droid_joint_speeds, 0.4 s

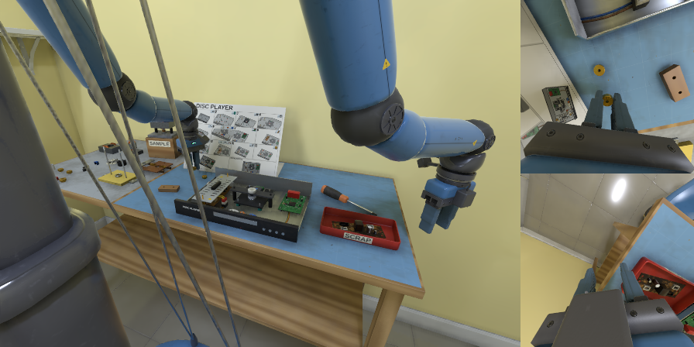R joints 45 19 65 0 -84 96, 405 -546 72, 0 0 -100, -62 78 0, 46. L joints 5 20 59 0 -78 57, 539 255 45, 1 0 -100, -88 47 -1, 19. Torso joints 836. Base. Camera -198 -301 436, 85 31 -43, 35 -94 1

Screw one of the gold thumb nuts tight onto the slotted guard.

[0.00, 0.00, 0.00, 0.00, 0.00, 0.01, 0.51, -0.37, -0.18, 0.57, 0.00, -0.39, 1.88, 0.85, 0.000, 0.000, 0.000, 0.000]
